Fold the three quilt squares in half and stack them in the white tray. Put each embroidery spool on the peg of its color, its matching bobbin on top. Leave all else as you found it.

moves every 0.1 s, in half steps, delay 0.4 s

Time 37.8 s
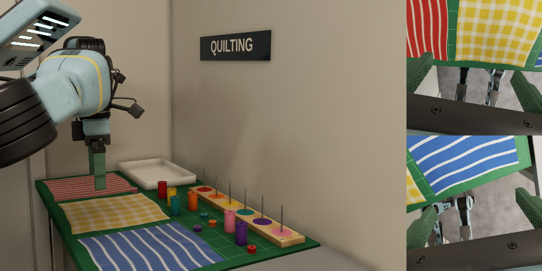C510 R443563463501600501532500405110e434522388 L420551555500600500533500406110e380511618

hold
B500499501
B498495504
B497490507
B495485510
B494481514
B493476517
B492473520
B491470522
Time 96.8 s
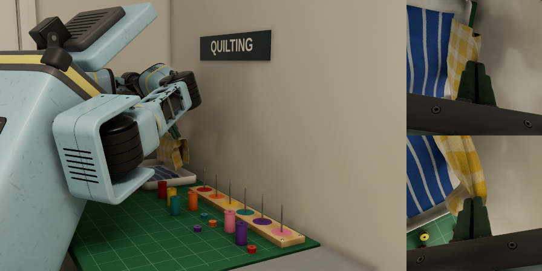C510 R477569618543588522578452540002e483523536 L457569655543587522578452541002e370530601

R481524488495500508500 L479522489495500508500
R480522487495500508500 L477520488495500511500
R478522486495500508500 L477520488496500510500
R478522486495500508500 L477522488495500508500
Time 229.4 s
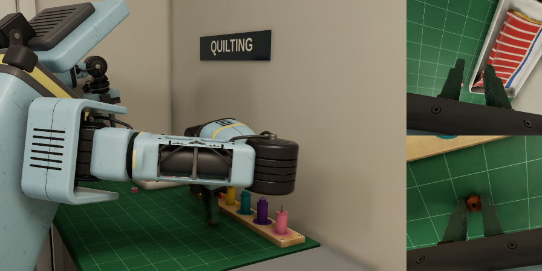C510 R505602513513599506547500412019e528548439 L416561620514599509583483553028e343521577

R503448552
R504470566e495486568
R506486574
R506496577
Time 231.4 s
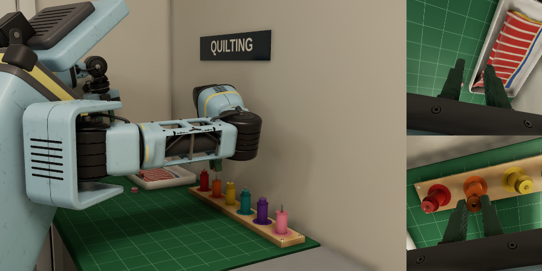C510 R509582561512599506546500411019e517543484 L416561620515598509583483553028e343520577

R500508500
R501508498
R500510500
R500510500
R500512500
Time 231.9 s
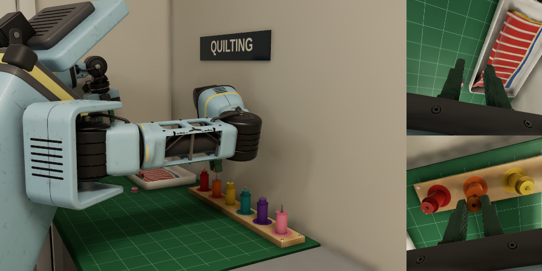C510 R509583561512599506546500411019e517543484 L416561620515598509583483553028e343520577

R500512500
R500512500
R500510500
R500510500
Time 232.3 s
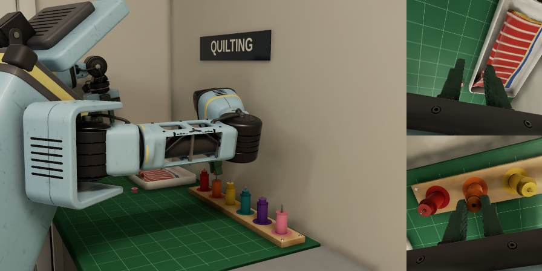C510 R509585561512599506546500411019e517544484 L416561620515598509583483553028e343520577

R500510500
R500508500
hold
hold
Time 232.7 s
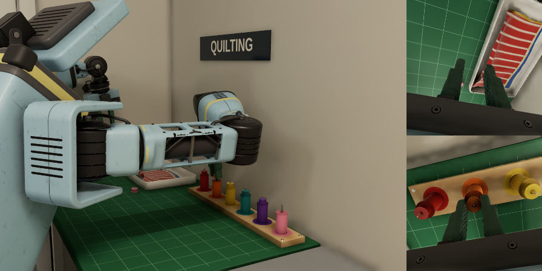C510 R509588561512599506546500411019e517545484 L416561620515598509583483553028e343520577

hold
R500500500500500500518
hold
hold
hold
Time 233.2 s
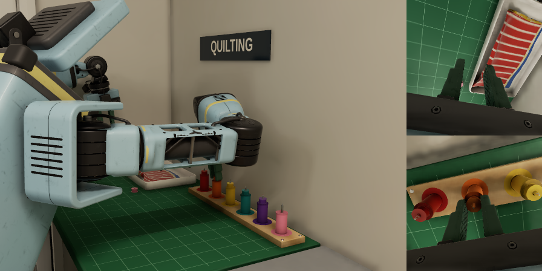C510 R509589561512599506546500411019e517546484 L416561620515598509583483553028e343520577

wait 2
R485496493
R472492485
R458488481
R445488482
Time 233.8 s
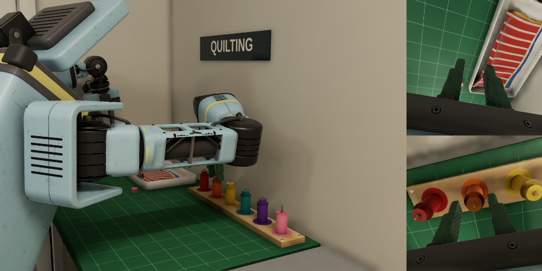C510 R509589561512599506546500411037e517546484 L416561620515598509583483553028e343520577

R436496500e490492520
R435504521
R436508531
R435508533
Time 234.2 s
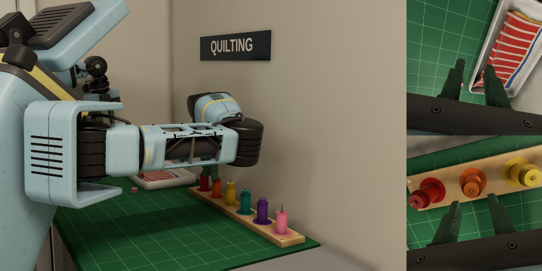C510 R504587558513599506546500411037e518546483 L416561620515598509583483553028e343520577

R435510533
R434510534
R434510534
R435510533e459498543
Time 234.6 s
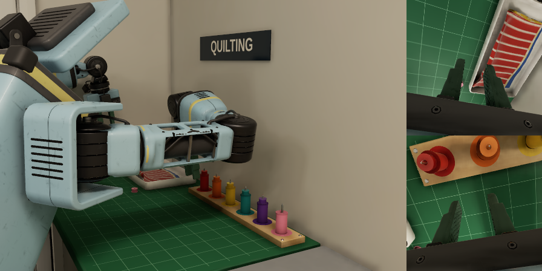C510 R490588562512599506546500411037e514545490 L415561620515599509583483553028e343521577

R435510533501500498500
R437508534
R437508534
R437510534
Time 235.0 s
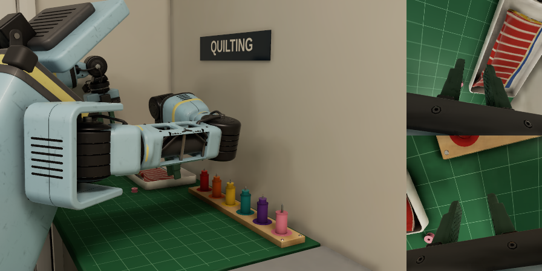C510 R476590569512599506546500411037e506547500 L416561620514599509583483553028e343521577

R434510534
R435512533e447496533
R442520530
R451532526
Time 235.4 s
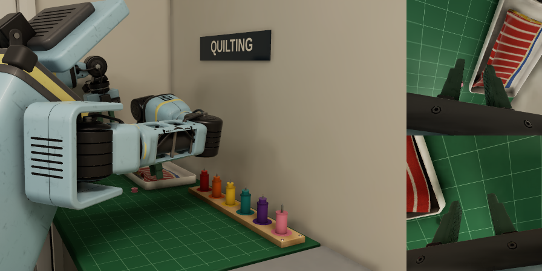C510 R464592576513599506546499411037e495547510 L415561620514599509583483553028e343520577

R469544516
R490546505
R500536500
R502522501
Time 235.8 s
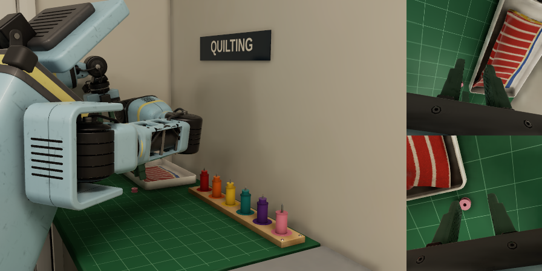C510 R448595584513599506546499411037e483547518 L415561620514599509583483553028e343521577

R500514500
R500510500
hold
hold
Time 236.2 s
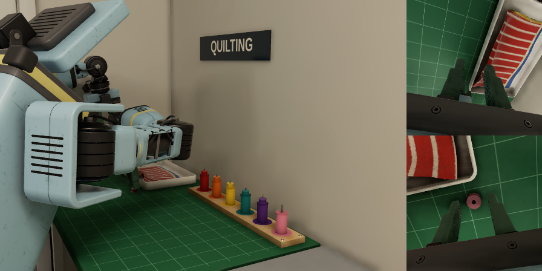C510 R444603586513599506546499411037e479552519 L416561620514599509583483553028e343521577

R500500500500500500495
hold
hold
R500500500500500500495
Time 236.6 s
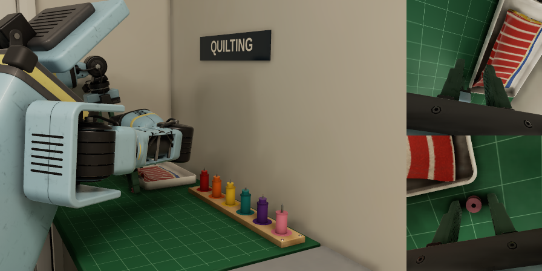C510 R444606586512599506546500411037e479553519 L416561620515598509583483553028e343521577

hold
R500500500500500500495
hold
R500500500500500500495
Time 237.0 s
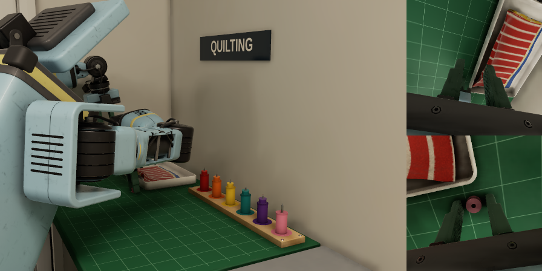C510 R444606586512599506546500411028e479553519 L416561620515598509583483553028e343521577

hold
R500500500500500500495
hold
hold
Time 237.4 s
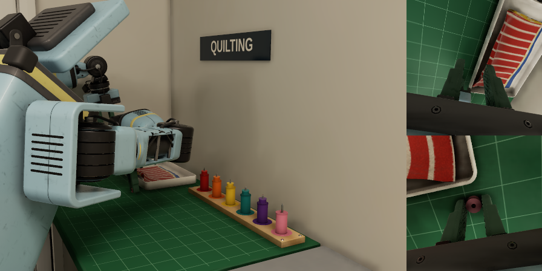C510 R444606586512599506546500411019e479553519 L416561620515598509583483553028e343521577

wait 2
R500484500
R500464500
R500446500
R499436497
R502428497e502460501
R505426496e507452497
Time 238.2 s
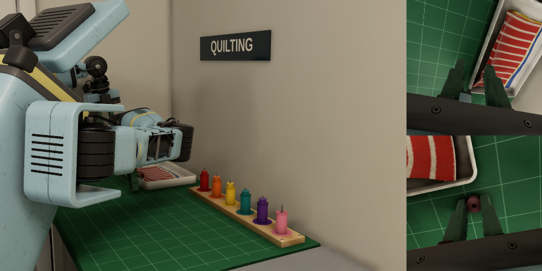C510 R444604586512599506546500411019e479553519 L416561620514599509583483553028e343521577

R517432484e521460489
R529444469
R543462458
R550482451e562478461
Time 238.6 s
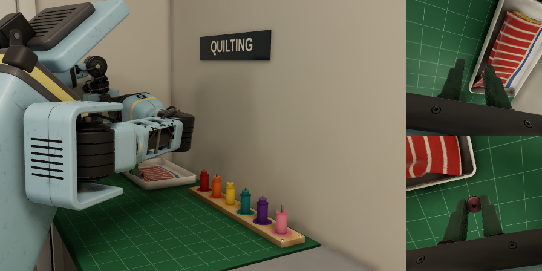C510 R444589586512599506546500411019e480546519 L416561620515598509583483553028e343520577

R554494447e566480454
R555498445e567494450
R554502444e558506452
R554500444e555506449
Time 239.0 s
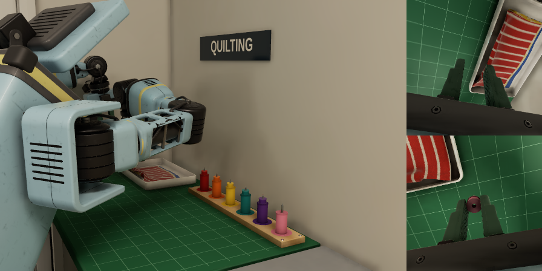C510 R451579578513599507546500411019e487540516 L416561620515598509583483553028e343521577

R554500447e552502447
R554504447
R554498447499500502500
R554500444
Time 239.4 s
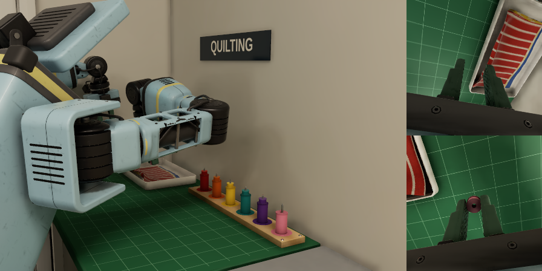C510 R462579568513599507546500411019e501538505 L415561620514599509583483553028e343521577

R554500444
R554500447
R554500447
R553500446
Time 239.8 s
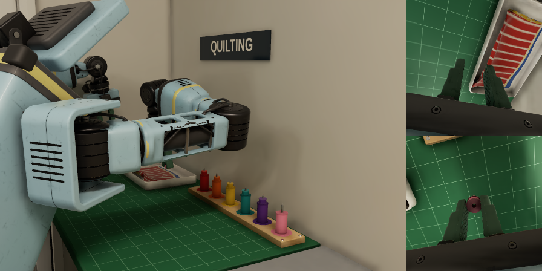C510 R475578554512599507546500411019e512539493 L415561620515598509583483553028e342520577

R554500447e528496428
R554500447
R554500447
R555502445499500502500
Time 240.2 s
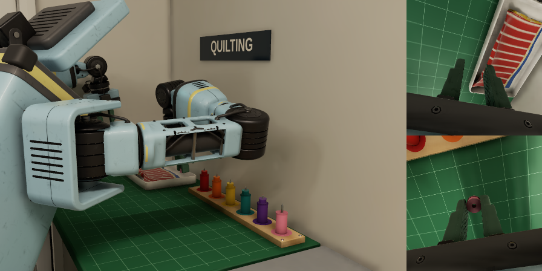C510 R487578542513599507546500411019e520540478 L416561620515598509583483553028e342520577

R555500445
R554500447
R553500446
R553500446
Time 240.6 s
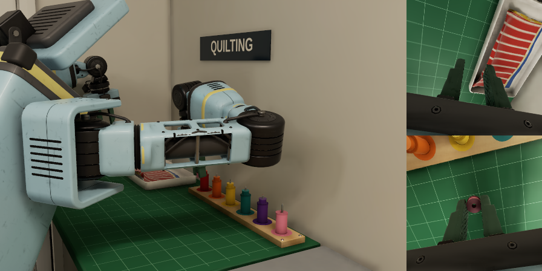C510 R498579530513599507547500411019e526540462 L415561620515598509583483553028e342520577

R555500445
R554500447
R554500447
R556500448
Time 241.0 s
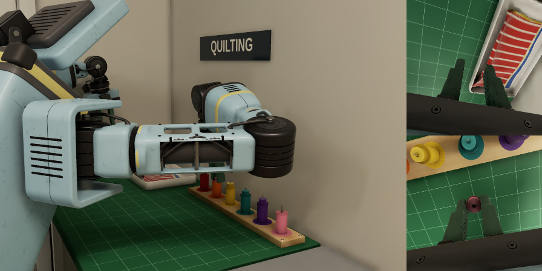C510 R510578518512599507547500411019e528541446 L415561620515598509583483553028e342520577

R559500450
R562500454
R567500461
R568500467
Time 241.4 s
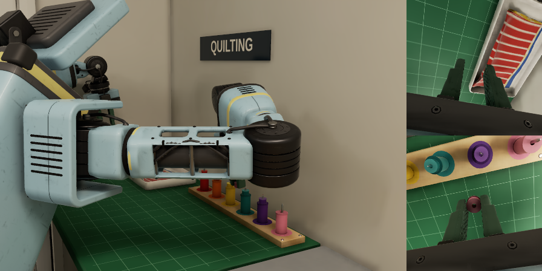C510 R520578507512599506547500412019e527541431 L416561620515598509583483553028e342520577

R562502473
R549504479
R531512489
R513518494
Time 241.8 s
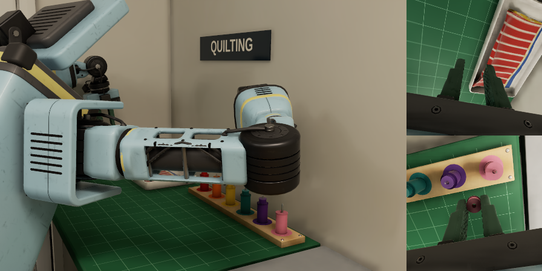C510 R534578497513599506547500412019e524541419 L415561620515598509583483553028e342520577

R504514498
hold
R500500500502500501500
hold
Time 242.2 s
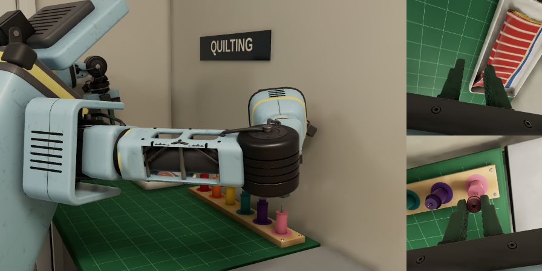C510 R545580492513599506547499412019e523541416 L415561620515598509583483553028e342520577

R500500500
hold
R499504502
R500506500
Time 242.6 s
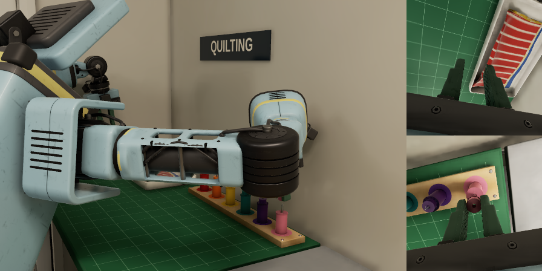C510 R545581492513599506547500412019e523541415 L415561620515598509583483553028e342520577

R500508500
R500508500
R500508500
R500508500
R500510500
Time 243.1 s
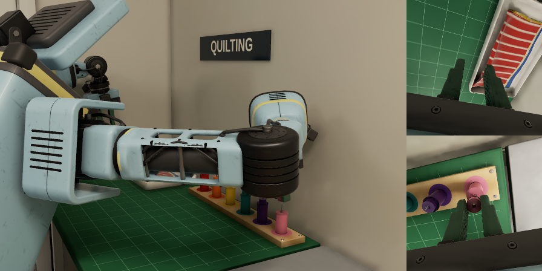C510 R545582492512599506547500412019e523541415 L416561620515598509583483553028e342520577

R500512500
R500512500
R500512500
R500512500
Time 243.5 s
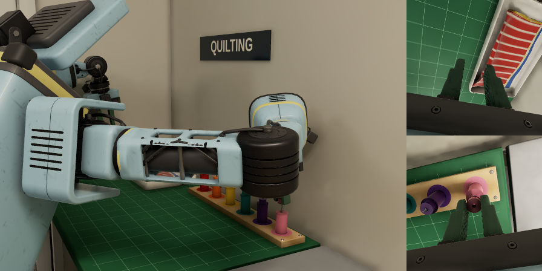C510 R545583492512599506547500412019e523541414 L416561620515598509583483553028e342520577

R500510500
R500508500
R500508500
hold
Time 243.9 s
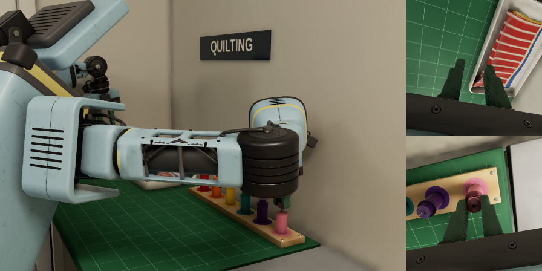C510 R545586492513599506547500412019e522541414 L416561620514599509583483553028e342520577

hold
hold
R500500500500500500519
hold
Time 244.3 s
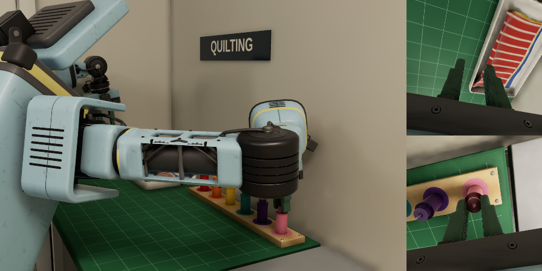C510 R545588492512599506547500412019e522541414 L416561620515598509583483553028e342520577

hold
hold
hold
hold
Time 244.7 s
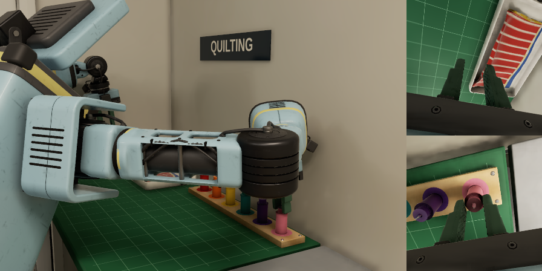C510 R545588492512599506547500412024e522541414 L416561620515598509583483553028e342520577

R488496493e498508492
R473492486
R461486480
R453482478500500500507
R450478478
R447470483500500500512
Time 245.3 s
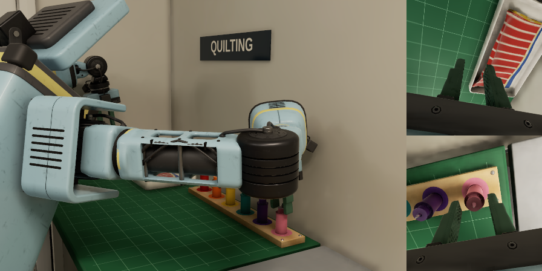C510 R544588491512599506547500412038e522542413 L416561620515598509583483553028e343520577

R445464487
R445464489499500502508
R447464491
R446464492500500500509
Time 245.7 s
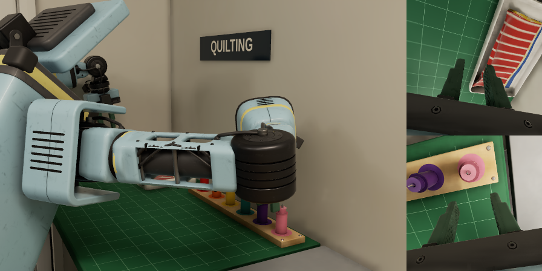C510 R534584487513599506547500411045e520541408 L416561620515598509583483553028e343521577

R445464489
R447464491
R453468492499500502500
R460474492499500502509
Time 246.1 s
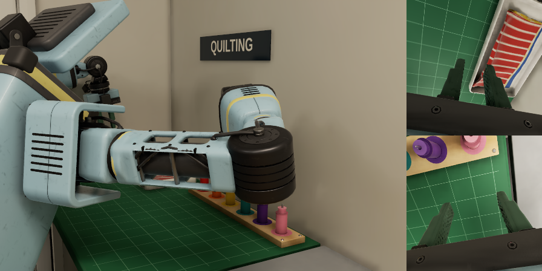C510 R522577484513599506546500411062e519540407 L416561620514599509583483553028e343521577

R471480494
R479486496
hold
R497498501
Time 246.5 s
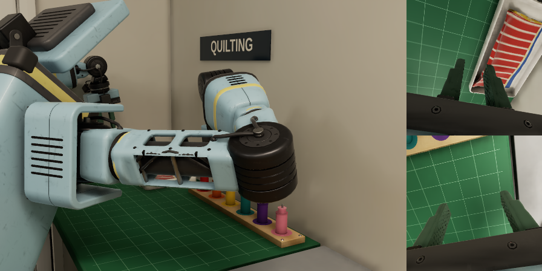C510 R512570483514599507546500411071e520540409 L415561620514599509583483553028e343521577

hold
hold
L500500500500500500540
L500500500500500500540
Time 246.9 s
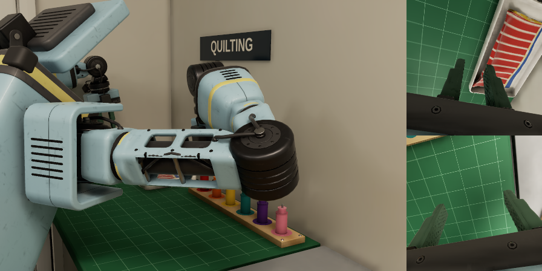C510 R506566482513599506546500411080e521539410 L416561620515598509583483553028e343521577

L500500500500500500540
L500500500500500500534
hold
hold
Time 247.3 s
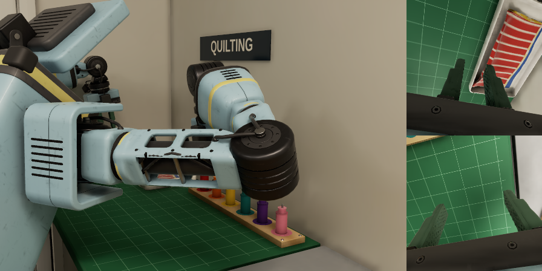C510 R506566482513599506546500411080e521539410 L416561620515598509583483553028e343521577

hold
hold
hold
hold
